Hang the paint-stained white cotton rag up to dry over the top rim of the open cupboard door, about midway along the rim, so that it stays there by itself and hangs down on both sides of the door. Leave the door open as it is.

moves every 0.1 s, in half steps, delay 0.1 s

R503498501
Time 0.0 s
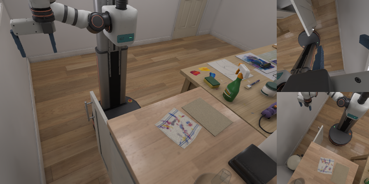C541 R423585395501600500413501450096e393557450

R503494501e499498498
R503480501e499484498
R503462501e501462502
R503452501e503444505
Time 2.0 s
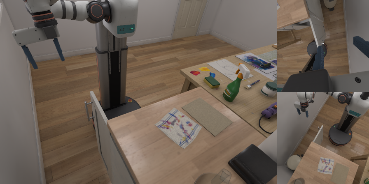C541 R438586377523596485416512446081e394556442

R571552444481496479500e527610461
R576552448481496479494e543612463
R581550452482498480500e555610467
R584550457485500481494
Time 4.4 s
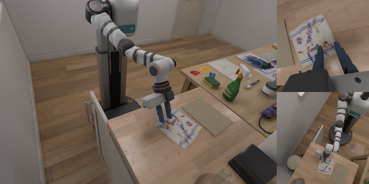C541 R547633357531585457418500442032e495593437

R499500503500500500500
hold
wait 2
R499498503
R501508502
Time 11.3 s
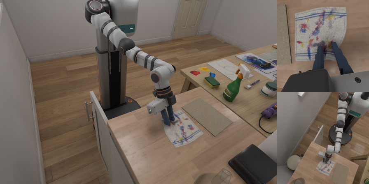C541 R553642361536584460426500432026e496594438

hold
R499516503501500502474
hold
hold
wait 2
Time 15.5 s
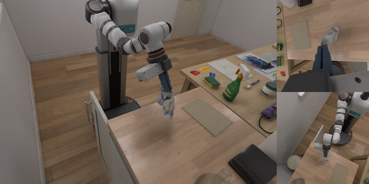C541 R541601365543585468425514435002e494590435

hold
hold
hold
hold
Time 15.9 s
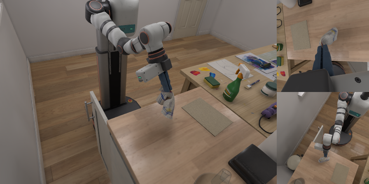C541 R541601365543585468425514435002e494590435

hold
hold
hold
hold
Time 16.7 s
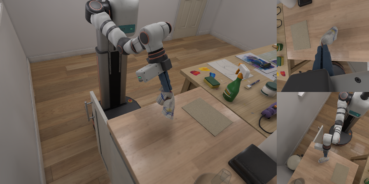C541 R541601365543585468425514435002e494590435

hold
hold
hold
hold
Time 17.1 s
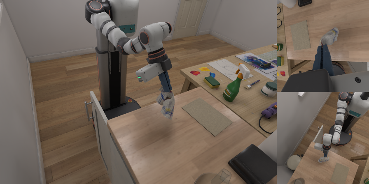C541 R541601365543585468425514435002e494590435

hold
hold
hold
hold
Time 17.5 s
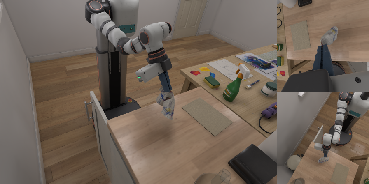C541 R541601365543585468425514435002e494590435

hold
hold
hold
hold
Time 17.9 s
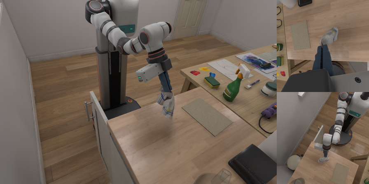C541 R541601365543585468425514435002e494590435

hold
hold
hold
hold
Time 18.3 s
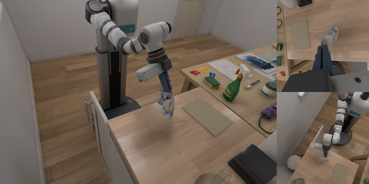C541 R541601365543585468425514435002e494590435

hold
hold
hold
hold
R488500508499502498500
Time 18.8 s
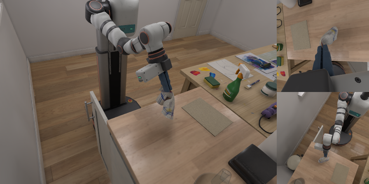C541 R541601365543585468425514435002e494590435

R470502512497502495500
R451506520495502492500
R434508526493504490500
R420510528493506490500
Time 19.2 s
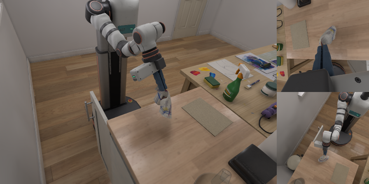C541 R535601368546582466425515435002e492597437

R413512531493504490500
R407514534494504487500
R405516533494506487500
R407518534495506489500
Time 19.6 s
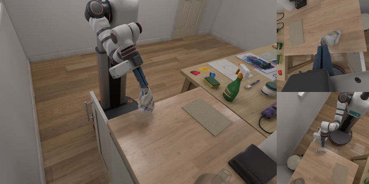C541 R516604374551575459424518438002e481613442

R414520532497504492500
R421528532502502499500
R428536532506502506500
R438546533514502515500
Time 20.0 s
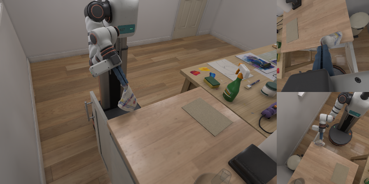C541 R496609381553572455422520440002e450623444

R442556533521502525500
R445564529524502530500
R446568528524504530500
R448570527524504530500
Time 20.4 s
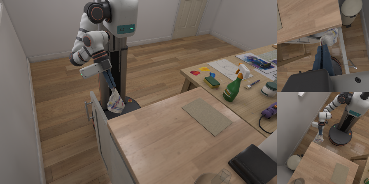C541 R482621388540584465418516444002e426619446

R450566523523504528500
R449554509517504522500
R447540496511502514500
R446528483
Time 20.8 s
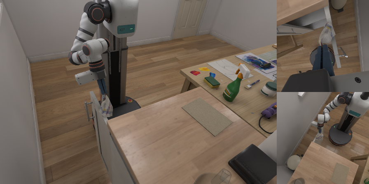C541 R471636392522595479415508449002e423620449

R449522476502500503500
R453530471507500507500
R457544471509502511500
R471556481509502511500
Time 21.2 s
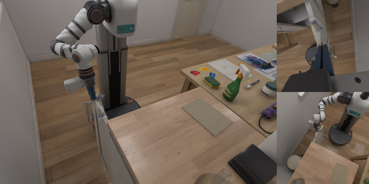C541 R458642387517597484414507449002e406606446

R485562491509502511500
R501552502507500507500
R510538508
R509520506
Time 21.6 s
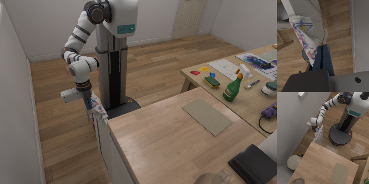C541 R454655384511599492414506450002e418616448

R504506502
hold
hold
hold
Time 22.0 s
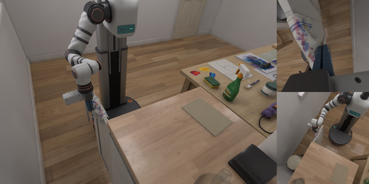C541 R455658385511599491414505450002e420619450

hold
R503500501
R504500500
hold
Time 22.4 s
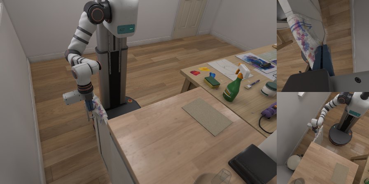C541 R455658385511599491414505450002e420619450

hold
hold
hold
hold
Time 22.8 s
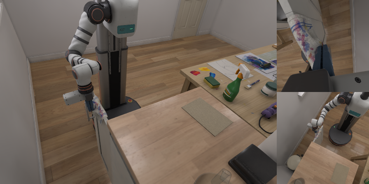C541 R455658385511599491414505450002e421619450

R501498502498502501528
hold
hold
hold
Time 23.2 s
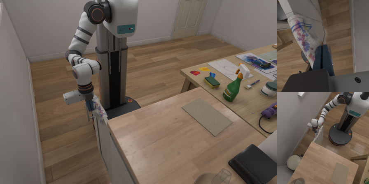C541 R455657385511599491413505450002e421619450

hold
hold
R500500500500500500505
R496488498
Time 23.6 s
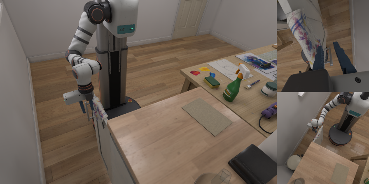C541 R455658385511599491413505450030e421619450

R490470495500498500514
R485448491
R481428489500500500515
R485414491
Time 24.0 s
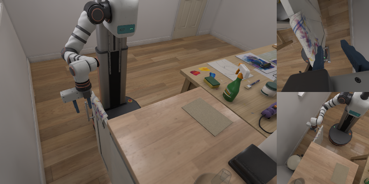C541 R453651383511599491414505450049e415614447

R492408495500500500506
R497422499
R498444501
R500468500
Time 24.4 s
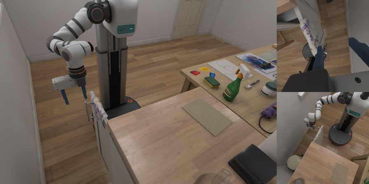C541 R450633382510599490413504450070e405597440

hold
hold
hold
hold
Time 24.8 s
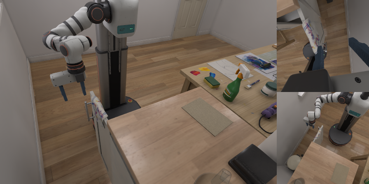C541 R450629382510599491413504450070e403593439

hold
hold
hold
hold
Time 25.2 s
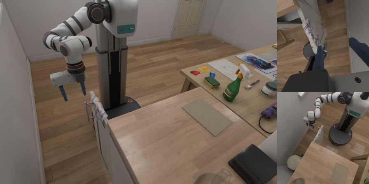C541 R450629382511599491414505450070e403593439

hold
hold
hold
hold
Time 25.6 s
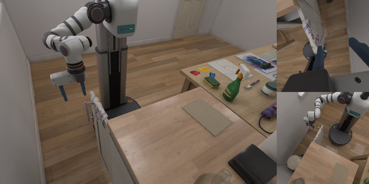C541 R450629382511599491414505450070e403593439

done
